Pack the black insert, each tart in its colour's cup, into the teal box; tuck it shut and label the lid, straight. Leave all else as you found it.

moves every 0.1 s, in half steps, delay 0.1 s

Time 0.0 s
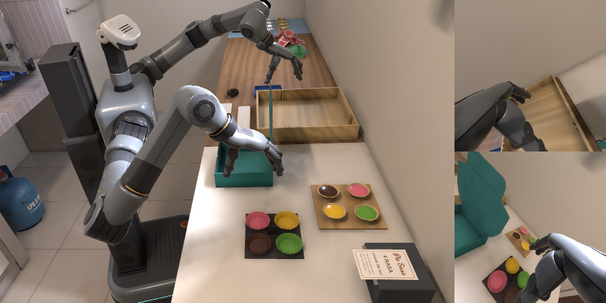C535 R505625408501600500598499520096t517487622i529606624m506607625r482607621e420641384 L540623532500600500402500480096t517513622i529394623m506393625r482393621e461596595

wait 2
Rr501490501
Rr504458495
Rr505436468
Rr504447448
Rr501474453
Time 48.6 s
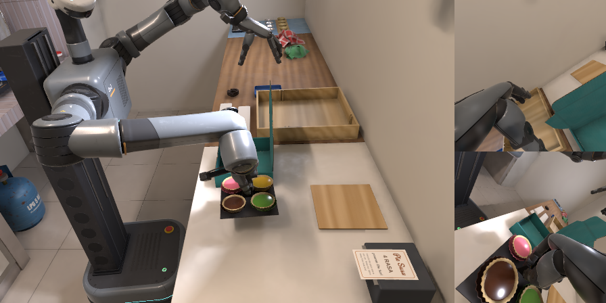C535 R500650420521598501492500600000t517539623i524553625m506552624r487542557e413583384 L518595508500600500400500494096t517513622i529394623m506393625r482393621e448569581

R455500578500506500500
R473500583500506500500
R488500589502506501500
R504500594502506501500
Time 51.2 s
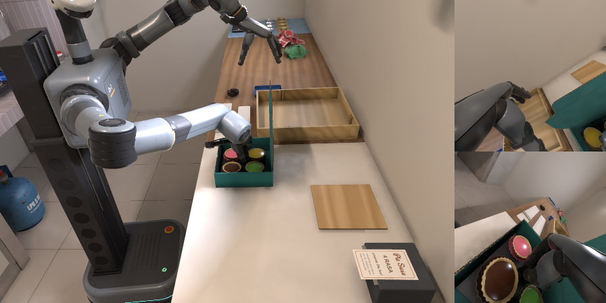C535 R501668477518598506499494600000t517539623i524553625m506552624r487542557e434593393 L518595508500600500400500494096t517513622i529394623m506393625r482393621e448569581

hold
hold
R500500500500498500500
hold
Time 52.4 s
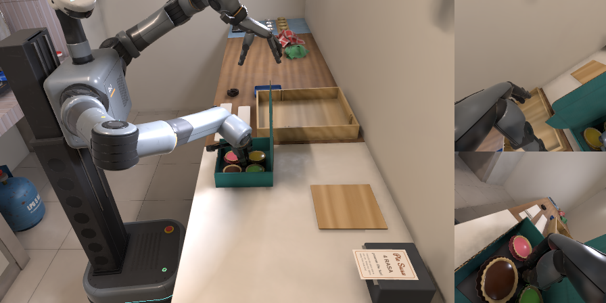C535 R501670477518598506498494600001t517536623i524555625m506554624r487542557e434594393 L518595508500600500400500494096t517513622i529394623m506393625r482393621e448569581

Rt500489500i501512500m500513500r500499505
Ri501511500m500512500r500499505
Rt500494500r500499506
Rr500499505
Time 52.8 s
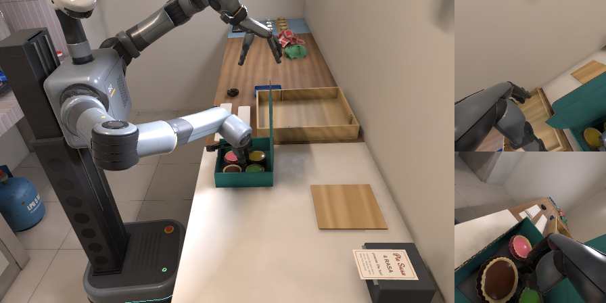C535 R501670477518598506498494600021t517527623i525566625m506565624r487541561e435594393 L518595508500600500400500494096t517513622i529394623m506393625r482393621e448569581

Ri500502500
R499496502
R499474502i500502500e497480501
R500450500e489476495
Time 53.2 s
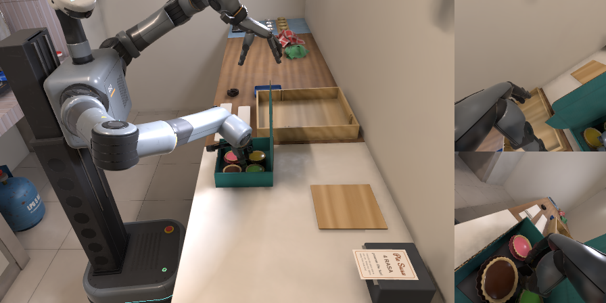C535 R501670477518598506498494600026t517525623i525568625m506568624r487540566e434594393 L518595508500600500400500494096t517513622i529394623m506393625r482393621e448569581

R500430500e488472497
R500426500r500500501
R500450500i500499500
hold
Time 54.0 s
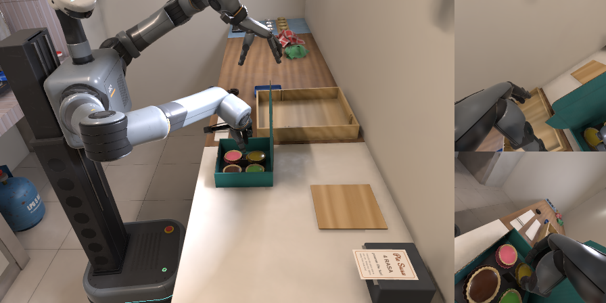C535 R501654477518598506498494600026t517525623i525568625m506568624r487540567e432588392 L518595508500600500400500494096t517513622i529394623m506393625r482393621e448569581

Rt500496501i501506501m500502501r500500501
Rt500485502i502518502m500512502r500499513
Rt500472501i503530501m500526502r500513540
Rt500467498i503530498m500531501r497544552
Rt500475496m500523499r495561541
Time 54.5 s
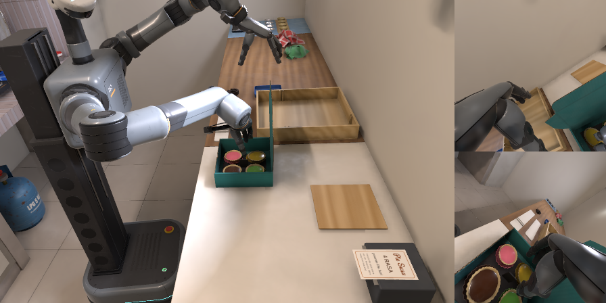C535 R501654477518598506498494600066t517506626i528592627m506585627r487542594e432588392 L518595508500600500400500494096t517513622i529394623m506393625r482393621e448569581

Ri501509497m500516497r496551517
Rm500508498r498527502
Rm500505499r499514497
hold
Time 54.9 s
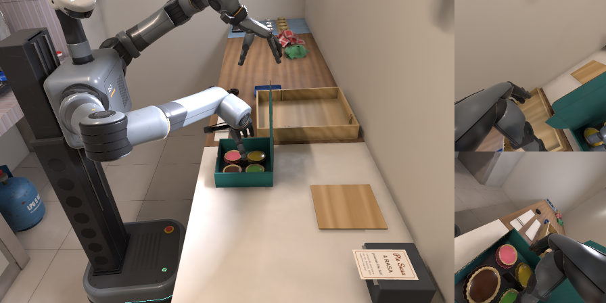C535 R501654477518598506498494600096t517488622i529602625m506606625r483601623e432588392 L518595508500600500400500494096t517513622i529394623m506393625r482393621e448569581

hold
hold
hold
hold
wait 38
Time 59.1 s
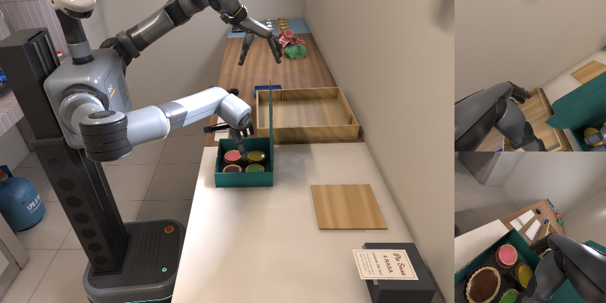C535 R501654477518598506498494600096t517487622i529604624m506607625r482607621e432588392 L518595508500600500400500494096t517513622i529394623m506393625r482393621e448569581

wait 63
R501486481499490497500t500507502i500499501m500499500r500497500 L503508517476494508500t500499501i500501501m500502500r500502500
R501472460496480495500t500514502i499493501m500493500r501492500 L505514532451486515500t500493502i499507501m500507500r501507500
R503466453496478495500t500518502i499488501m500488500r501487500 L507516543439484519500t500489502i499511501m500512500r501512500
R501468455496476495500t500514501i499488500m500488500r501487500 L506510541437484518500t500486501i499514501m500512500r501512500
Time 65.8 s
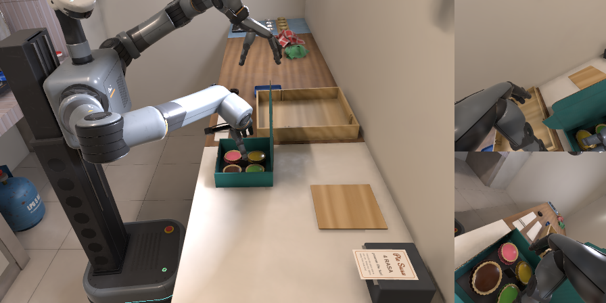C535 R501652472520598507491495599094t517493623i529602625m506605625r482604621e430587391 L518597510495598483401493490096t517511622i529397624m506395625r482396621e447574587

R501468452495476497500t500511500i499490500m500488500r501487500 L504506534439482519500t500487500i499512500m500512500r501512500
R501468448495476497500t500512500i499490500m500488500r501487500 L503504528441482520500t500490500i499512500m500512500r501512500
R502468451496476495500t500506500i499489500m500488500r501488500 L503500521440484517500t500489500i499511500m500512500r501512500
R501468452496476495500t500505500i499490500m500488500r501494500 L505498518440486517500t500488500i499510500m500512500r501512500
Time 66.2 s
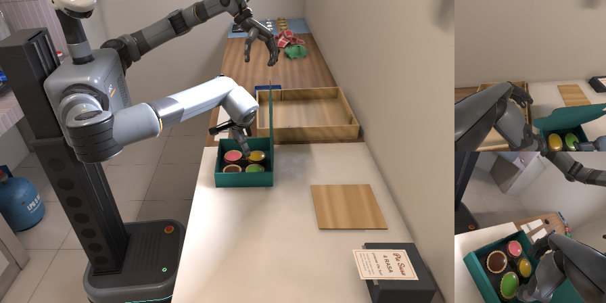C535 R501645462522597507473499596062t517510624i527587625m506590625r484587621e427586389 L519598516488579440405474485067t517495624i527413625m506411625r484411621e443586602

R501466452493476496500t500503500i500496500m500495500r500495500 L508500513440488517500i500503500m500501500r500505500
R502468451493478496500t500502500i500497500m500495500r500496500 L514502507438488516500t500501500i500501500m500501500
R502468451496478495500t500502500e497488501 L521506502437488515500t500499500i500502500m500503500r500502500
R501468452496476495500t500505499i500494499m500497499 L527512499437486515500t500491499i499507499m500505499
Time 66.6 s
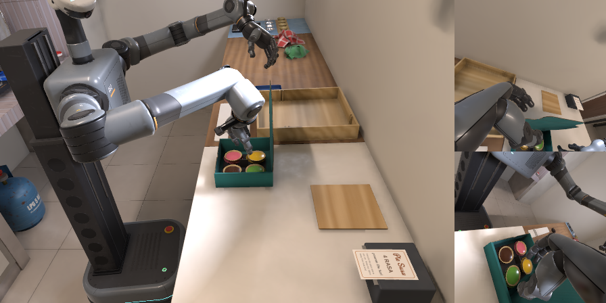C535 R502638452525596508457504590048t517515624i526579625m506580625r485579621e425585389 L521596518488543411410457492049t517485624i527420625m506418625r485421621e439600609

R503468453495476497500t500501500i500499500m500499500 L538524501439482515500t501476495i499514497m500508498
R504472455495478497500 L545536504441478516500t500499500i500501500m500501500
R510476463495482497500i500502500 L557550512446470516500i500496501
R518482476497486498500 L562548523451464515500
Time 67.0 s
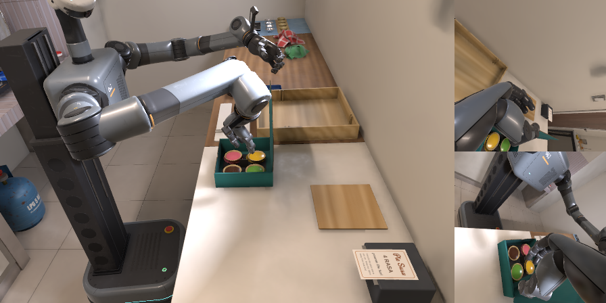C535 R502631442527596510442508581043t517517624i526576625m506577625r485577621e425583389 L529599518498498400416446503027t517471622i526431623m506425623r485423621e437617609

R527490492498492499500 L565504539454458503500
R534494504 L566458556457454493500i500499500
R527498506 L558434568460452488500
R517500504 L549434577460452488500
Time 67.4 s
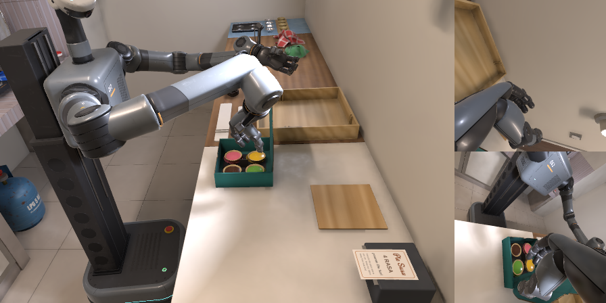C535 R507628439527596511437510577044t517516624i526577625m506577625r485577621e430584391 L544599527527465410418443498043t517483624i526424625m506423624r485423621e435629606

L541438586460452488500
R502498501 L534444593460452488500
L525448599458452486500e501458520
L517452596457454488500e503470509
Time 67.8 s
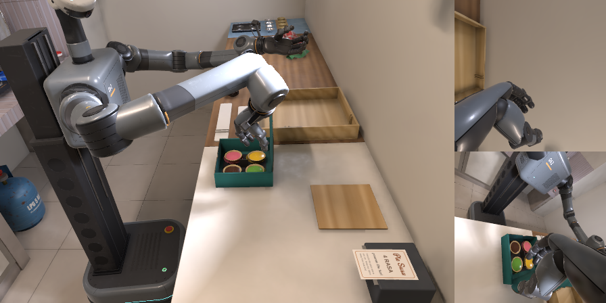C535 R510628440527596510437510577044t517516624i526577625m506577625r485577621e432585393 L554585547549438439416448485044t517483624i526423625m506423624r485423621e434626608

L500464558456464501500e506470506
L483474518452474518500e506466506
L480506494455480535500
L487538484461486546500
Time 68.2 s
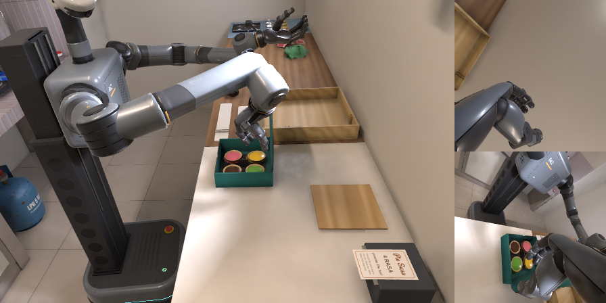C535 R510628440527596510437510577044t517516624i526577625m506577625r485577621e432585393 L555577563562425477422441481044t517483624i526423625m506423624r485423621e435619610

L492568480467492555500
L491584477471496560500
L488590475474496560500
L483592472476498561500
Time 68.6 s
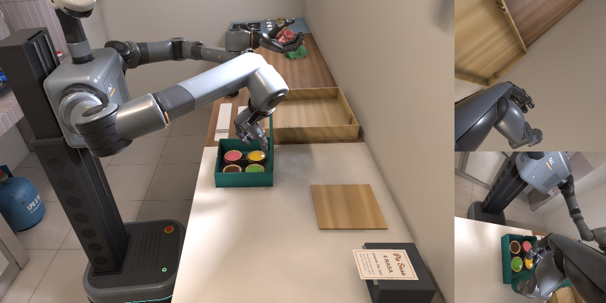C535 R510628440527596510437510577044t517516624i526577625m506577625r485577621e432585393 L554591560587451499451413495044t517483624i526423625m506423624r485423621e436614611

L477592470474500560500
L471586468474500560500
L462582470473498561500
L458574469471496560500
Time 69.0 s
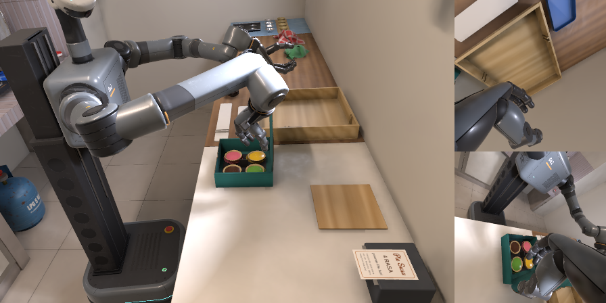C535 R510628440527596510437510577044t517516624i526577625m506577625r485577621e432585393 L549612554600494505493401512044t517483624i526423625m506423624r485423621e438612609

L454564469470492559500
L450552466469490556500
L446540466469488556500
L443532466471488558500
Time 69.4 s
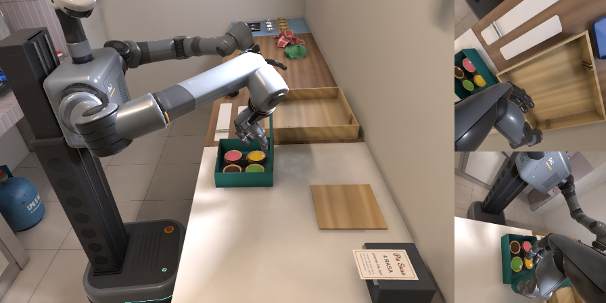C535 R510628440527596510437510577044t517516624i526577625m506577625r485577621e432585393 L539628547592538506534412534044t517483624i526423625m506423624r485423621e441612605

L441520465471486558500
L438508463471486558500
L438494460471486558500
L436484459472486559500
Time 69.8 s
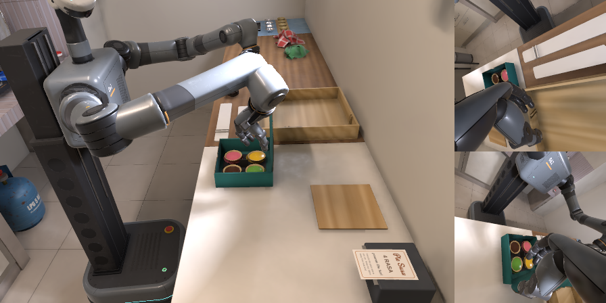C535 R510628440527596510437510577044t517516624i526577625m506577625r485577621e432585393 L525634539568573501561442555044t517483624i526423625m506423624r485423621e444612601

L431472459474488560500
L435464456476488556500
L463472444484492538500
L495488429
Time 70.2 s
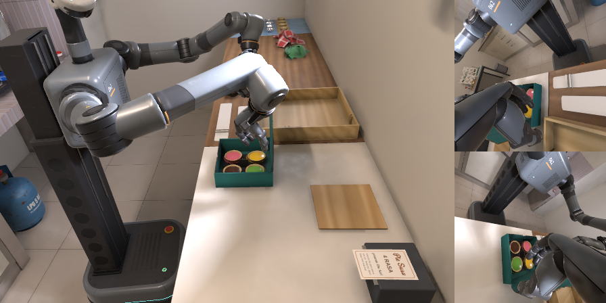C535 R510628440527596510437510577044t517516624i526577625m506577625r485577621e432585393 L509630529533594489572483568044t517483624i526423625m506423624r485423621e448612596

L518500430
L529500442
L526500465
L518500483
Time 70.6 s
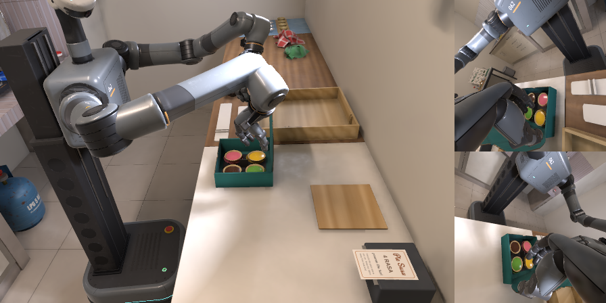C535 R510628439527596510437510577044t517516624i526577625m506577625r485577621e432585393 L511628515526596487572490569044t517483624i526423625m506423624r485423621e453610585

L511500495
hold
hold
hold
R522504503 L524502500
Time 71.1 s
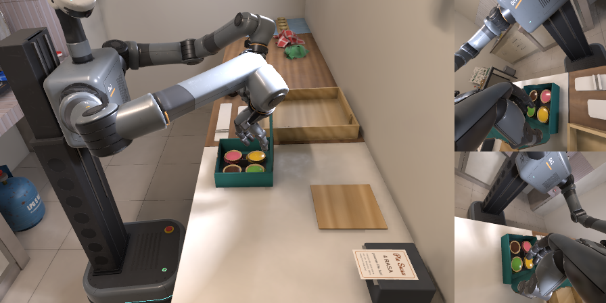C535 R510628440528596510437510577044t517516624i526577625m506577625r485577621e432585393 L513629513526596487572490569044t517483624i526423625m506423624r485423621e454609581

R547508505 L547504495
R554508510e544504535 L552506487
R543508515 L542506480
R521502526 L521500473
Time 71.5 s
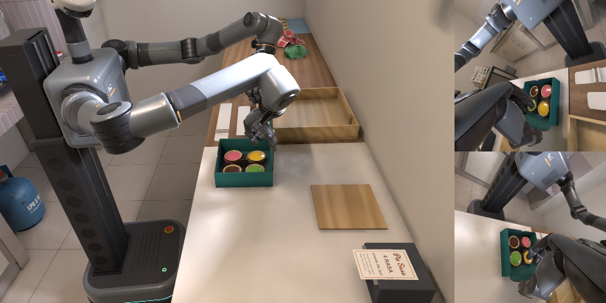C535 R517629441527596511437509577044t517516624i526577625m506577625r485577621e439586398 L521629511526596487572490569044t517483624i526423625m506423624r485423621e456606574

R504498534 L501498467501498498500
R492498533499506497500 L490500469501492498500
R488502525498514499500 L485502476498486499500
R486504517500524500500 L484502484498476499500e496518531
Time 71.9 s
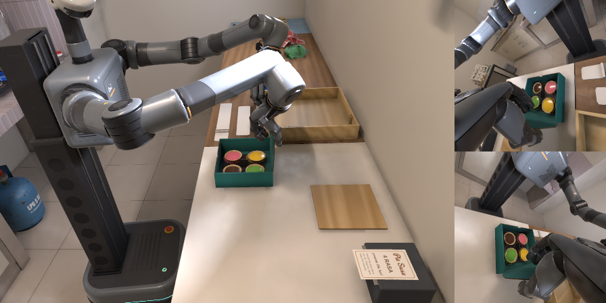C535 R520630447528596510438510578044t517516624i526577625m506577625r485577621e442586400 L523630505526596488570490571044t517483624i526423625m506423624r485423621e457604568

R485504514500532500500 L483504489500468500500e491514542
R485504514500536500500 L483504489500464500500e493516536
R485504514501538503500t500502500 L485504487501464503500
R489504517501538503500 L487504484499464502500
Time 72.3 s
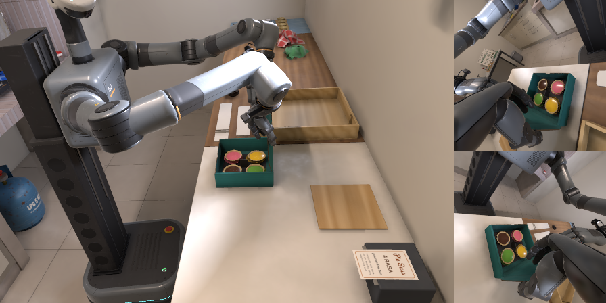C535 R517630450529596503456511589046t516515624i526577625m506577625r485577621e436585396 L520630502529596494553489584046t517485624i526423625m506423624r485423621e456608575

R491504520502536501500t501503499r500501501 L488504482499462502500
R490504525504536501500 L486506478496462502500r500499500
R491504528506536502500t501503499 L488504475493464503500t500497499
R494502527513528502500t501503500 L489502473486472503500
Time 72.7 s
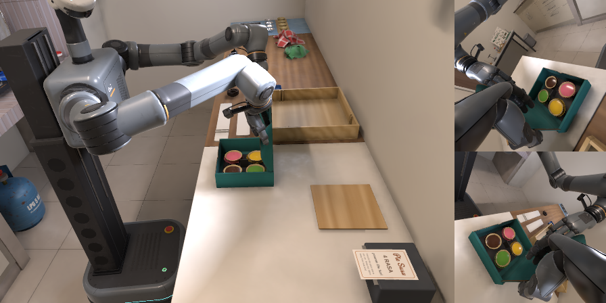C535 R514631454528596497483509598045t516515623i526577625m506577625r485577621e431583392 L517631499528596501528491596046t516485624i526423625m506423624r485423621e455611580

R495500525523518501500r500502500e482496490 L492502473476482503500
R498498521532508502500t502504500 L496500478468492505500t501496500
R500496517536500500500r500502500 L498498484465500505500t501495500
R503496514537494499500 L502494487463506504500t502495500
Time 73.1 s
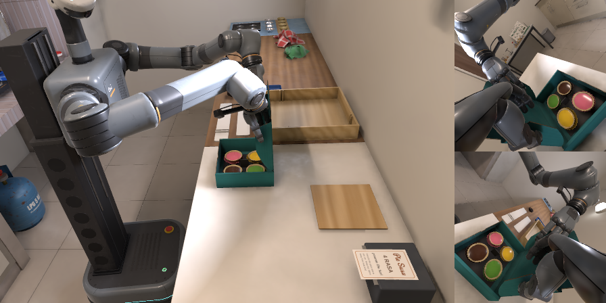C535 R513631460526596508497493600045t516515623i526577625m506577625r485577621e427583390 L515631493525596490513507599046t516485623i526423625m506423624r485423621e453617582

R503496509534492499500t501504500 L502494487466510504500
R503496507522494500500t501504500 L500496493479508503500
R500498500t500504500 L501500503t501496500
R497500479r500499500 L499500523
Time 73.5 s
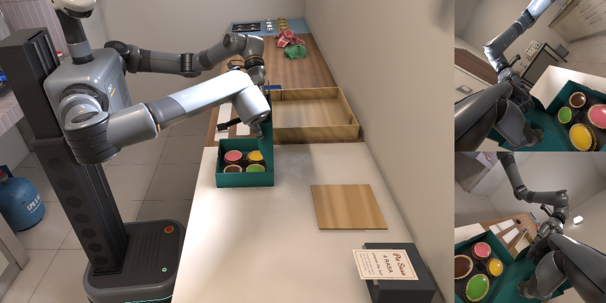C535 R514630463525592530493471595044t517516623i526577625m506577625r485578621e427587389 L515630490521592467517529594044t517484623i526423625m506423624r485422621e450624583

R493500457 L499500545t500497500
R493498447 L499498555t500499500
R491490448 L499490552t499500500
R490462464t500499500 L495464535t499502500
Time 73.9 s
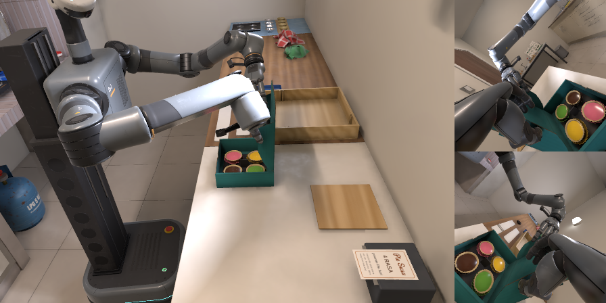C535 R513630455525592531493470595042t517519623i526577625m506577625r485577621e423587387 L515630498522592467518530594041t518481623i526423625m506423624r485422621e448625588

R488438478t499498500 L490438522t499503500e504468515
R490438469t499497500e484478499 L490436532
R493452454 L496452548
R497472457501504506500 L503472546498496506500
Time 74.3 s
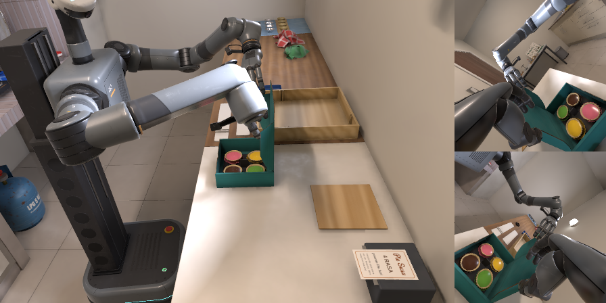C535 R510619448526592531493470595043t517518623i526577625m506577625r485577621e419583386 L513619505522592467518530594043t517483623i526423625m506423624r485422621e448620592

R504488466505510511500 L509488533496490509500
R511494473508518517500 L513494523493482517500
R515494481510522521500 L516494516492478523500
R521494487510526524500 L521494512492474526500
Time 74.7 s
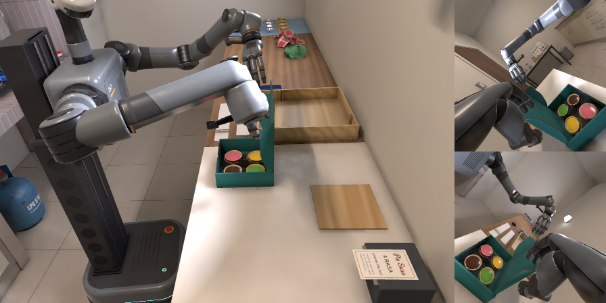C535 R511615440521592532502467594044t517516623i526577625m506577625r485577621e418583386 L514615513517592466509533594044t517483623i526423625m506423624r485422621e446619596

R526496491512526525500 L526494508492474526500
R525496495512526525500 L527496503492474526500
R524496497510526524500 L524498500492474523500
R524498497510526524500 L524498500492474523500
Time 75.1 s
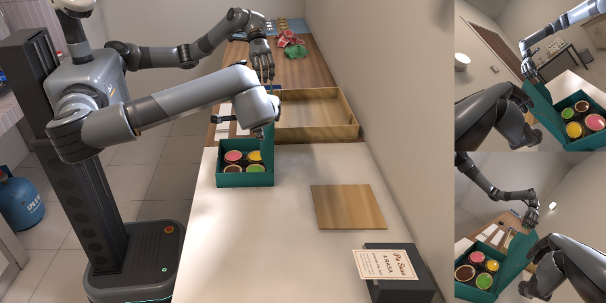C535 R515614438510592537526461588044t517516623i526577625m506577625r485577621e420583387 L519614515506592462484539591044t517483623i526423625m506423624r485422621e447618595

R526500498512526522500 L526500498490474525500
R526502501512526522500 L527502496490474525500
R525506502510526524500 L522506496492474523500
R519510503510526524500 L518510495492474523500
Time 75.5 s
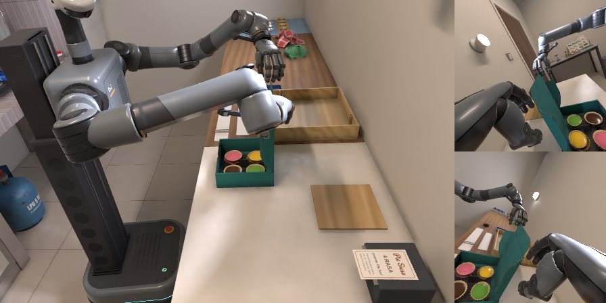C535 R520614438502590544550461578044t517516623i526577625m506577625r485577621e423584388 L524614514496590456459539583044t517483623i526423625m506423624r485422621e447618594

R514514507512524522500 L514514493492476523500
R508524513509518516500 L511522488495482518500
R508532517506512509500e504502501 L507530483498488511500
R508532517502506504500e505498503 L503534481
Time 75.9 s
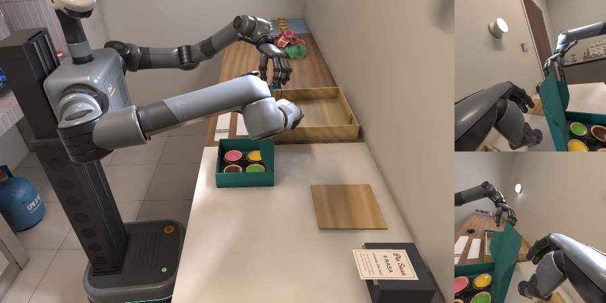C535 R524617440495586551568465565044t517516623i526577625m506577625r485577621e424585388 L528617512490586450440535572044t517483623i526423625m506423624r485422621e447620593

R504526515e506506502 L502528482499498502500
R500516510e503508499 L501516491
Re501506498
hold
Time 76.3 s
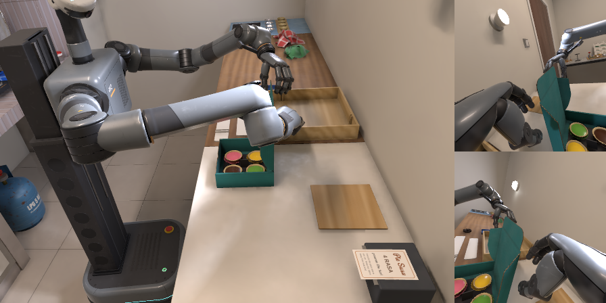C535 R525623443495585552570466563044t517516623i526577625m506577625r485577621e425586388 L528623509489585449437534570044t517483623i526423625m506423624r485422621e447622592

hold
hold
Re499512497 L500500500
Re497528493
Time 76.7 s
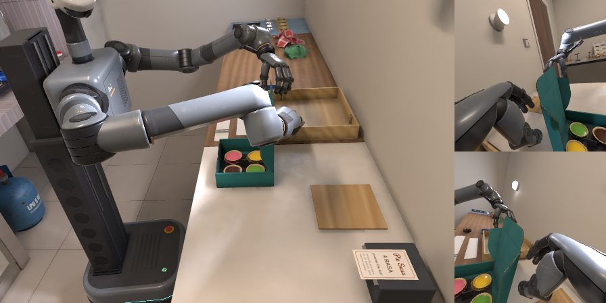C535 R525623443495585552570466563044t517516623i526577625m506577625r485577621e425586388 L528623509489585449437534570044t517483623i526423625m506423624r485422621e447622592

Re500536493
R500500500e499534494
Re501538496
Re502540497
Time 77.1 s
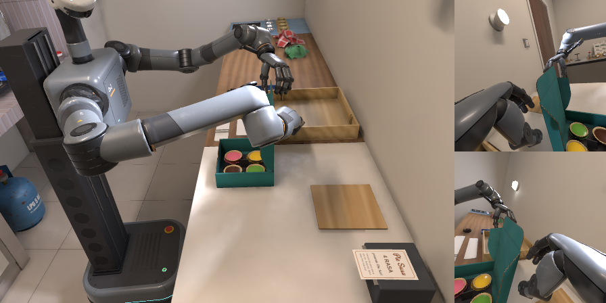C535 R525623443495585552570466563044t517516623i526577625m506577625r485577621e425593387 L528623509489585449437534570044t517483623i526423625m506423624r485422621e447622592

R499500502e502546497
Re504550501 Le498496503
Re508550503
Re509554508
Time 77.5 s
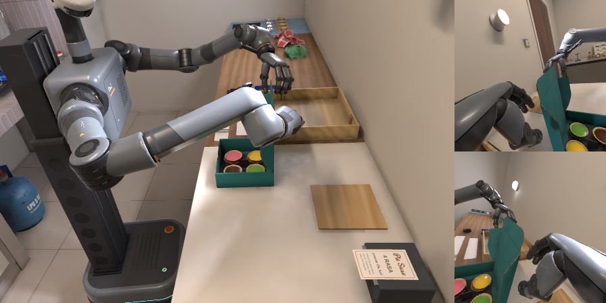C535 R525623443495585552570466563044t517516623i526577625m506577625r485577621e425602387 L528622509489585449437534570044t517483623i526423625m506423624r485422621e447622593

Re509570511
R500502500e513570516
Re515560520
Re514546519
